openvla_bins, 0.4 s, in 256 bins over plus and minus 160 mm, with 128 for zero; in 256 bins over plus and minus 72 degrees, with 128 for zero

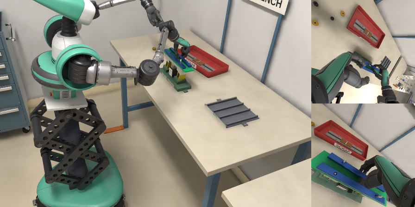R 142 -271 1651, -3 81 59, 92 -22 34, 13, tips 15 32 124, 24 61 125, 6 61 125, -10 43 56, -22 42 51. L 41 -483 1728, 38 67 -64, -33 -54 -77, 35, tips 15 -22 124, 23 -72 125, 7 -72 125, -10 -41 66, -21 -39 59. Base. Camera 1750, 2 -81 -58

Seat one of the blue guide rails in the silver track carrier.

128 128 128 128 128 128 52 128 121 129 129 134 129 128 134 129 128 128 128 128 128 128 128 128 128 128 128 128 95 128 128 128 128 128 128 128 128 128 128 128 128 128 128 128 128 128 128
